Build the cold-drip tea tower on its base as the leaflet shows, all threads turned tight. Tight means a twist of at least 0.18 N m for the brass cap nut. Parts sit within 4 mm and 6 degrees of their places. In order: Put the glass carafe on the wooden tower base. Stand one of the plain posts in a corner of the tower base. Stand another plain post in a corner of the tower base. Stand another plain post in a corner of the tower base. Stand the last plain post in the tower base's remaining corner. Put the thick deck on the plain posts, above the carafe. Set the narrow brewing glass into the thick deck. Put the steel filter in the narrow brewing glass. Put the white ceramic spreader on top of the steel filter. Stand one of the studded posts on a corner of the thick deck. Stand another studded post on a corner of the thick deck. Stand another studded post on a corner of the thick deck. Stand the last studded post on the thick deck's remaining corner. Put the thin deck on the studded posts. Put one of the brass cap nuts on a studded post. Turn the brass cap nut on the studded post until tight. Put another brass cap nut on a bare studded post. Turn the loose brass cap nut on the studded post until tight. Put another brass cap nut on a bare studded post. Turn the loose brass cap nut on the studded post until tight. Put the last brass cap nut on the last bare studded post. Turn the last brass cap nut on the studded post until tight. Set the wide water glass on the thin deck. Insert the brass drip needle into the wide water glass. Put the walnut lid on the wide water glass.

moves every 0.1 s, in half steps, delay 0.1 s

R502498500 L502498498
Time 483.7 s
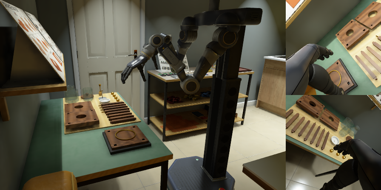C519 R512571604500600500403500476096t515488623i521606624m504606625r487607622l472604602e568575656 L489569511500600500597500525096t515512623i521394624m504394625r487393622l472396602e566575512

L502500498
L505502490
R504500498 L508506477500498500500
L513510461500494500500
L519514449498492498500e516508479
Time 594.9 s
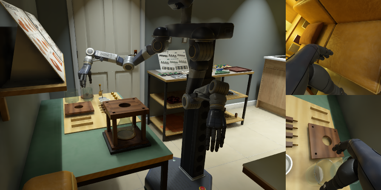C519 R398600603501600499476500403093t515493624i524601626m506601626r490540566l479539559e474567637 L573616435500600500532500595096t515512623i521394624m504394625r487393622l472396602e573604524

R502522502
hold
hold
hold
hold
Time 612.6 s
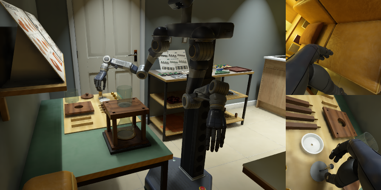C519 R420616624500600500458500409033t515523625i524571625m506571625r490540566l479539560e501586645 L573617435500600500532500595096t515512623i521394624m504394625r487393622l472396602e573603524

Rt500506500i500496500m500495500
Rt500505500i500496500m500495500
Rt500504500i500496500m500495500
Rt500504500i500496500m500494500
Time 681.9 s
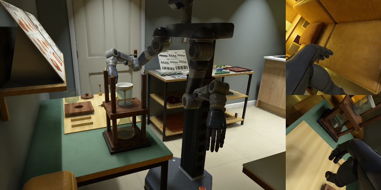C519 R449596561481598490536498407027t515525624i524568625m506568625r490540566l478539559e486572649 L573617435500600500532500595096t515512623i521394624m504394625r487393622l472396602e573604524

R440558561517498467500
R440558561517498467500
R442560561515500467500e458472470
R453564552512500473500e461478464
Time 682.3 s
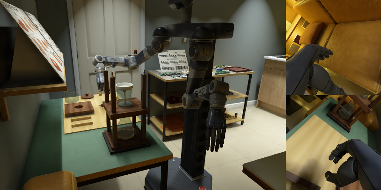C519 R437609575507600502537499407027t515525624i524568625m506568625r490540566l478539559e480569645 L573617435500600500532500595096t515512623i521394624m504394625r487393622l472396602e573604524

R464564541510500479500e467488461
R480556524507500489500e481498468
R493542509504500496500
R500522502
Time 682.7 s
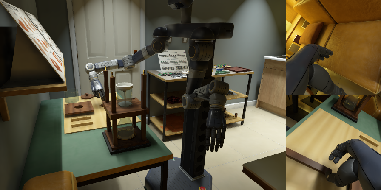C519 R430622583521597507537499407027t515525624i524568625m506568625r490540566l478539559e473566637 L573616435500600500532500595096t515512623i521394624m504394625r487393622l472396602e573604524

R502506502
hold
hold
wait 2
R502498496
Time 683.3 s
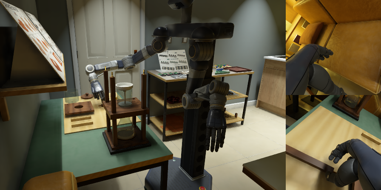C519 R430624583521597508537500407027t515525624i524568625m506568625r490540566l478539559e473566636 L573617435500600500532500595096t515512623i521394624m504394625r487393622l472396602e573604524

hold
hold
hold
R504510500
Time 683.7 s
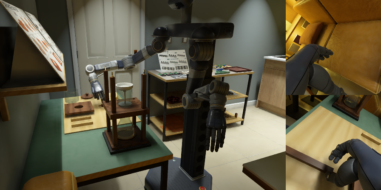C519 R430624582521597508537500407027t515525624i524568625m506568625r490540566l478539559e473566636 L573617435500600500532500595096t515512623i521394624m504394625r487393622l472396602e573604524

R504520500
R504524498500502500500
R502522498
R502520500
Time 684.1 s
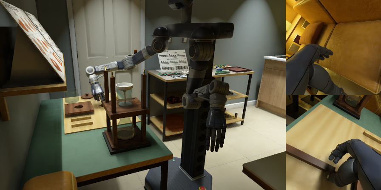C519 R430628582521597508536500407027t515525624i524568625m506568625r490540566l478539559e474568635 L573617435500600500532500595096t515512623i521394624m504394625r487393622l472396602e573604524

R502516500
R502510500
hold
hold
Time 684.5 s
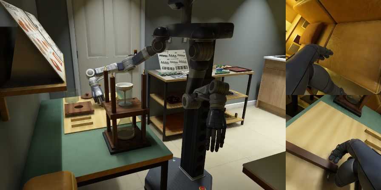C519 R430632582521597508536500407027t515525624i524568625m506568625r490540566l478539559e474569634 L573617435500600500532500595096t515512623i521394624m504394625r487393622l472396602e573604524

hold
Rt500504500i500495500m500495500
hold
Rt500504500i500495500m500495500
Rt500504500i500495500m500495500
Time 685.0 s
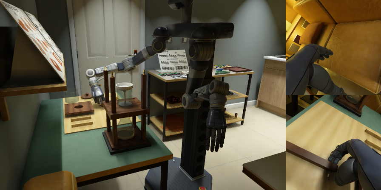C519 R430632582521597508536500407020t515529624i524564625m506564625r490540566l478539559e474569634 L573617435500600500532500595096t515512623i521394624m504394625r487393622l472396602e573604524

Ri500495500m500495500
Rt500501500i500494500m500495500
Rt500504499i500498499m500498499
Rt501513496i499495498m500496497r500501498l501500498
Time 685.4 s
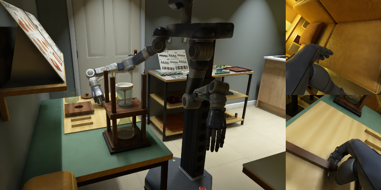C519 R430632582521597508536500407015t515529625i524559626m506560626r490540566l478539559e474569634 L573617435500600500532500595096t515512623i521394624m504394625r487393622l472396602e573604524

Rt502521493i498492497m499493496r500500497
Rt502521493i498491497m499491496r500500497l501501497
Rt502521493i498489496m499490496r500500497
Rt502520493r500500497l500500498
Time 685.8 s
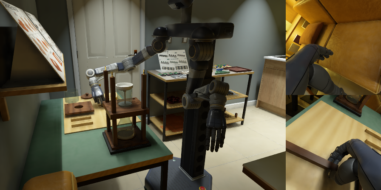C519 R430632582521597508536500407013t515532624i523560626m506560625r490540563l479540557e474569634 L573617435500600500532500595096t515512623i521394624m504394625r487393622l472396602e573604524

Rr500500497l500500498
Rr500500497l500500498
hold
R502488500r500501497l500501498
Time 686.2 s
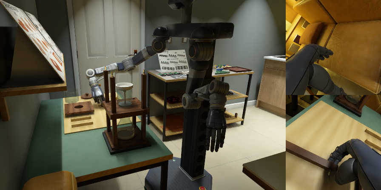C519 R430632582521597508536500407012t515532624i523560625m506560625r491540559l479540554e474569634 L573617435500600500532500595096t515512623i521394624m504394625r487393622l472396602e573604524

R502468500
R506448497500500502500
R511434489497500506500r499501499l500501498e505484529
R522424478495500514500e513488537
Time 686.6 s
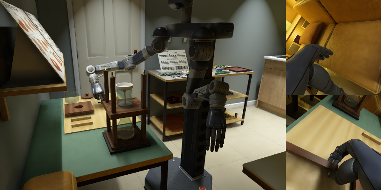C519 R431624582520598508536500407012t515532624i523560625m506560625r491541557l479541552e474568636 L573617435500600500532500595096t515512623i521394624m504394625r487393622l472396602e573604524

R535422463492500521500e525500540
R544422452490500527500r500502499e529506537
R547422448487500529500e526506528
R547422446487500529500e520506520
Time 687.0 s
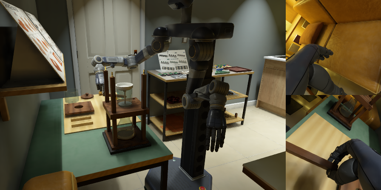C519 R438607573502600501536501407012t515532624i523560625m506560625r490543556l478542551e479567645 L573616435500600500532500595096t515512623i521394624m504394625r487393622l472396602e573604524

R547422446487500531500e513502513
R547422448487500531500e505498508
R547424448487500529500e498494504
R547424446485500529500e490490497
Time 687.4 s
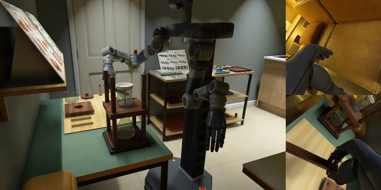C519 R447590561478597492536501407012t515532624i523560625m506560625r490543556l478542551e482567648 L573617435500600500532500595096t515512623i521394624m504394625r487393622l472396602e573603524

R547424446485498531500
R549428446487498531500
R549430446487500531500
R549434444487500533500
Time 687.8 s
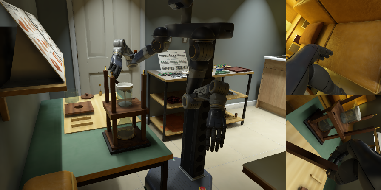C519 R456573548456588483536500407012t515532624i523560625m506560625r490543556l478542551e479564647 L573617435500600500532500595096t515512623i521394624m504394625r487393622l472396602e573604524

R549440442487500533500
R549446442487500533500
R549450444487500533500
R549456444485500533500
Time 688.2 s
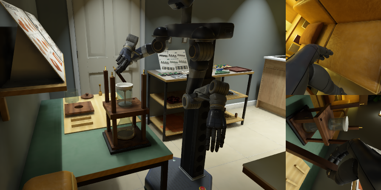C519 R465560535435572475536500407012t515532624i523560625m506560625r490543556l478542551e469558637 L573617435500600500532500595096t515512623i521394624m504394625r487393622l472396602e573604524

R549460444485500533500e461466422
R549462444487500533500e464462408
R547464444489500533500
R547466440487500533500
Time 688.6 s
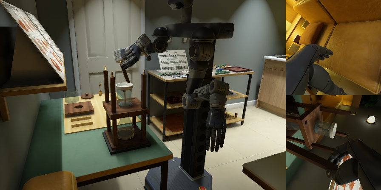C519 R475550522420551469536500407012t515532624i523560625m506560625r490543556l478542551e461551619 L573617435500600500532500595096t515512623i521394624m504394625r487393622l472396602e573604524

R548470436487500533500
R546478436487500529500
R544490438490500521500
R538504439495498516500
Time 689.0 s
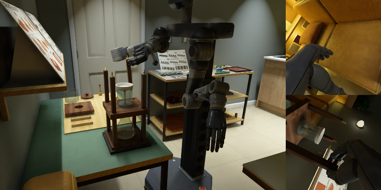C519 R485544507411529466536499407012t515532624i523560625m506560625r490543556l478542551e459545594 L573617434500600500532500595096t515512623i521394624m504394625r487393622l472396602e573604524

R531512445497498510500e518492437
R524516454497500506500
R517516463
R512512477
